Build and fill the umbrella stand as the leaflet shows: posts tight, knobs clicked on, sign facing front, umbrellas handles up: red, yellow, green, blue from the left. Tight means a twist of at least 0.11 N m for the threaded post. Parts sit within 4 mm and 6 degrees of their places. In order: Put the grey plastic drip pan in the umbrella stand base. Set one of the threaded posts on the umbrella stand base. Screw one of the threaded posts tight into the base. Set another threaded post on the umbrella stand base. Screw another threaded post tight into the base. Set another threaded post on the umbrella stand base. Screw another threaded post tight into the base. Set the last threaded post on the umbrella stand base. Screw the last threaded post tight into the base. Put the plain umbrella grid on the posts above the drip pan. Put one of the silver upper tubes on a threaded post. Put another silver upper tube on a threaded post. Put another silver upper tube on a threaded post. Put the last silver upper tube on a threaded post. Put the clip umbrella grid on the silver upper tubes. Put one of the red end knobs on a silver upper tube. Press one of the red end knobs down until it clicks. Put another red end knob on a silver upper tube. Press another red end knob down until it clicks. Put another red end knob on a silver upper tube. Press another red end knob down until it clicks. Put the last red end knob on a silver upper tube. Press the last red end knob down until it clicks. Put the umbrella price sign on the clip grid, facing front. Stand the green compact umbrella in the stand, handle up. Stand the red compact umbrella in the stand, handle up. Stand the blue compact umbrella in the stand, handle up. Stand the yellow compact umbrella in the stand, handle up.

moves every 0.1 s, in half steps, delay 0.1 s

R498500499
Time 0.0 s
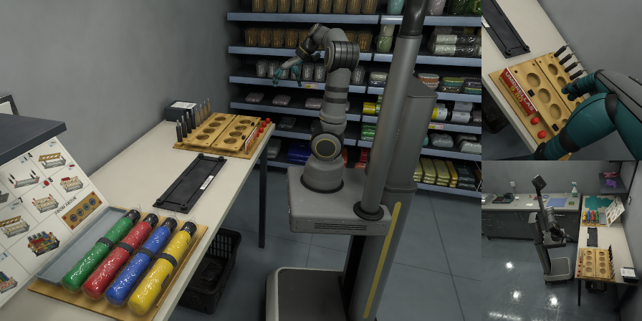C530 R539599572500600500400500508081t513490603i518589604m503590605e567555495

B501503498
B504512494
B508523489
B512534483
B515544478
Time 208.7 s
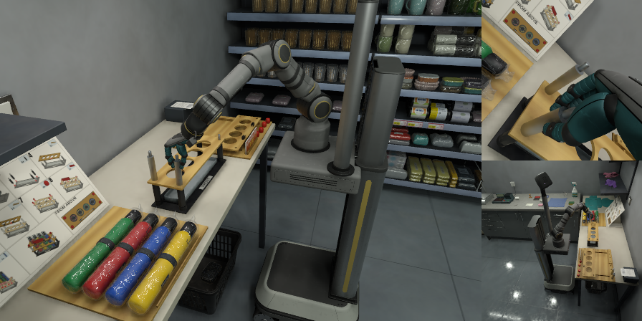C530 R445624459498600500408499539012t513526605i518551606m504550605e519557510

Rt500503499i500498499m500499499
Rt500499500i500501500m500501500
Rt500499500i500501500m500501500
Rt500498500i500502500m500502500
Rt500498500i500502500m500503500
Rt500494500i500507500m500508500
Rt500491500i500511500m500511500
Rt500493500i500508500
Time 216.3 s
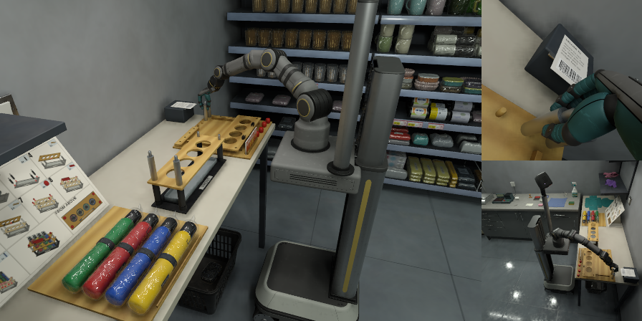C530 R446648639500600500413500550016t513523605i518553606m504551605e525577579

Rm500494500
Rt500507499i500496499m500499499
Rt500511498i500494498
Rt500509499i500496499
Ri499496499m500498499
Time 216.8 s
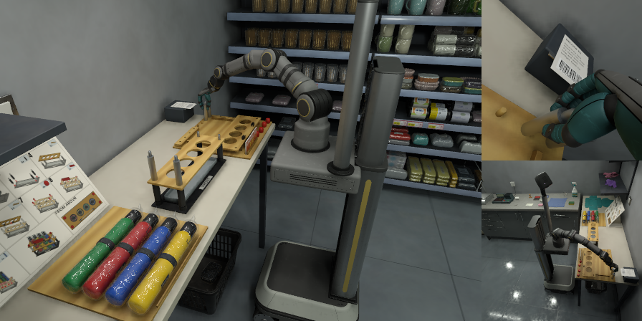C530 R446648639500600500413500550014t513524605i518551605m503550606e525577579

Rt501508498i499495498m500496498
Ri499494498
hold
hold
R500472500
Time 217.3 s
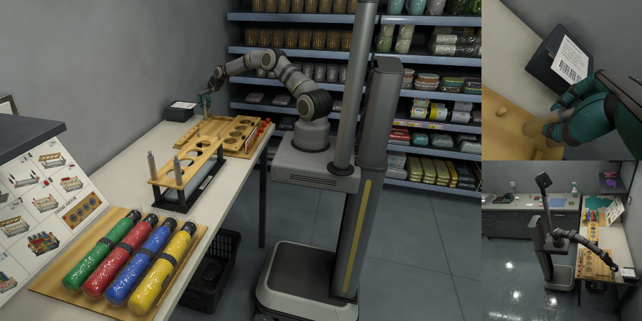C530 R446648639500600500413500550013t513525605i517551605m503549605e525577579

R501442498
R501410488
R501394471500502500500
R503394441500506500500
R504404408500512500500
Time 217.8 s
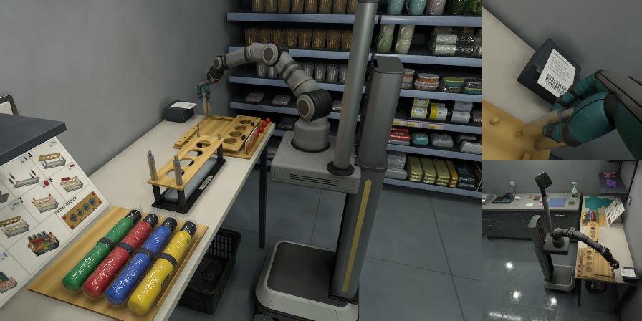C530 R446634637500600501414500550013t513525605i517551605m503549605e526571576

R506426377498520499500t500509497i500494498
R507448357498528499500t500510497i500493498
R508464345498534499500t500511497i500492498
R508472339500536500500
R508474337500536500500e527448391
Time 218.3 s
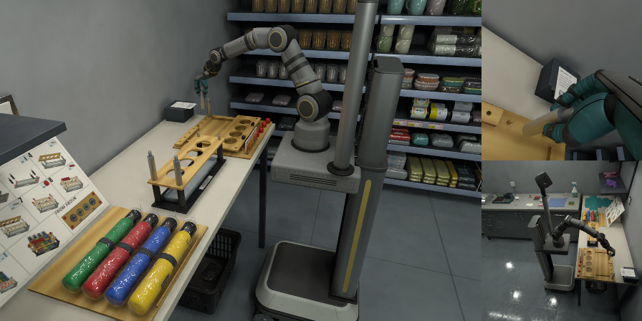C530 R447622611500600500423500564013t513525604i518551605m503549605e530552556

R508476337498536499500
R508476337498538499500
R506478336500538500500
R506478336500538500500
R506476336500538500500
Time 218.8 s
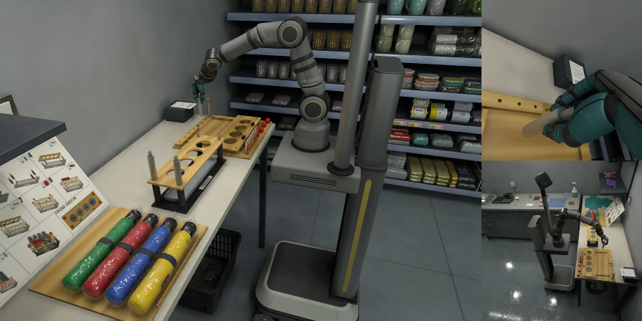C530 R448617577500600500442500581013t512525604i518551605m503549605e536544537

R507476341500538500500
R506480346501536498500
R506498377501528498500
R503516412501520498500
R503520451t501510498i499494498
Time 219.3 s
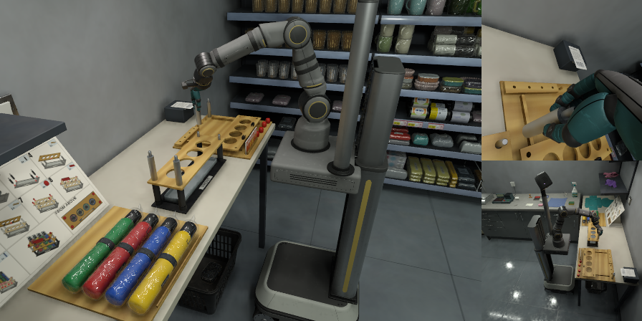C530 R450614548500600500463500593013t512525604i518551605m503549605e537543529

Rt501508498i499495498
R500504494
Rm500497499
hold
hold
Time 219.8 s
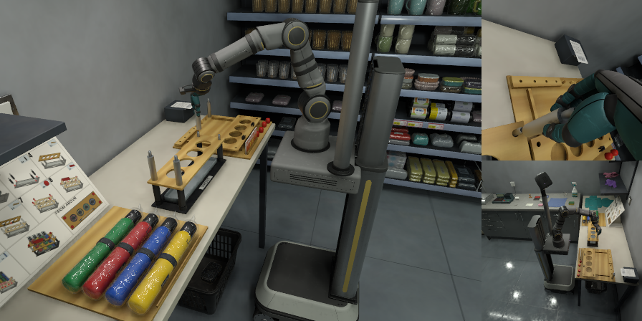C530 R450616543500600501466500594013t512525605i517551605m503549605e535544528

R499500502
hold
hold
R499500502
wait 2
R498504501495500503500
R496508501493500504500
R496512501
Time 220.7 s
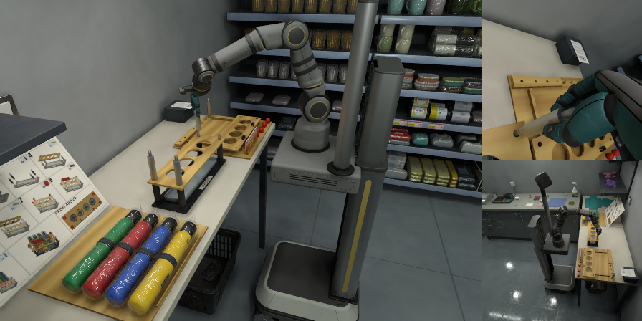C530 R450617543500600499466500594013t512525605i517551605m503549605e535544528

R498516499
R500520500
R500524500
R501526502
R499526502
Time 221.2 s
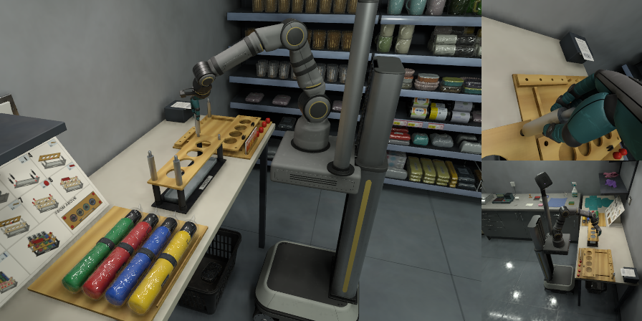C530 R449621543499600497466502594013t512525605i517551605m503549605e534544528

R499520502
R499516502
hold
hold
hold
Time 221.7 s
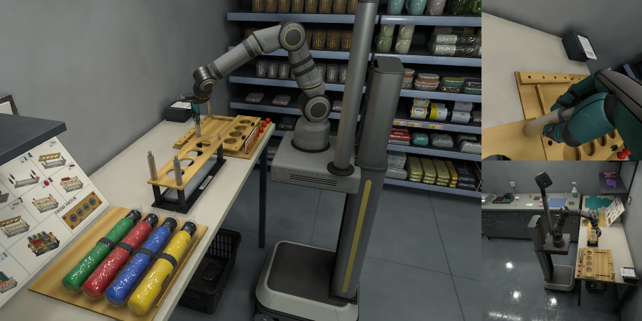C530 R449624543498600497466502594013t513525605i517551605m503549605e533545528

Rt501506499i500495499m501498499
Rt500502500i500498500m500499500
Rt500499500i500501500m500501500
Rt500499500
Rt500498500i500502500m500502500
Rt500498500i500503500m500503500
Rt500495500i500506500m500508500
Rt500491500i500510500m500512500
Rt500494500
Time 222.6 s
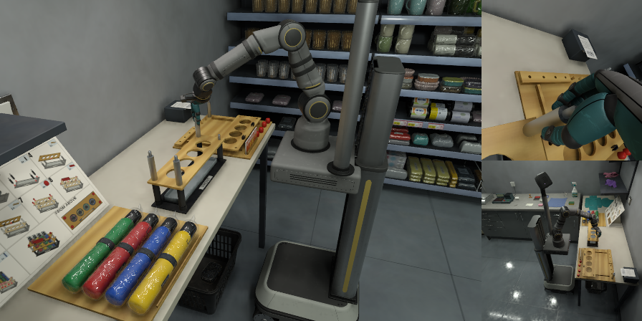C530 R449624543499600497466502594024t512520605i518557606m503556605e533545528

hold
hold
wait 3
R499496502
R501470502
R502442509
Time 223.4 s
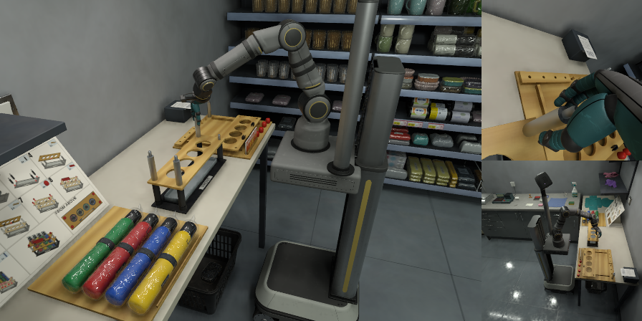C530 R449624543499600497466502594036t512515605i518564606m503564605e533545528

R501426542500494500500
R499432582500488500500
R500460624500482500500
R499488651502478501500
R499510667502476501500
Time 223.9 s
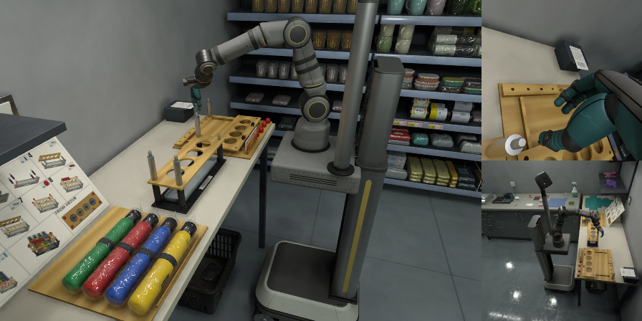C530 R449613556499600497459502591036t512515605i518564606m503564605e538543530

R500522672502474501500
R501526674502474501500
R501526674502474501500
R501528674504474501500
R501528676504474501500
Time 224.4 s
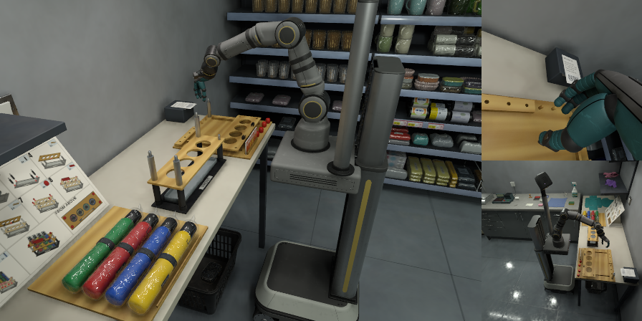C530 R449617590500600497443502582036t512515605i518564606m503564605e534544538

R501528676504476501500
R501528676502476501500
R501528674502474501500
R502530672501474502500
R501538666501476502500
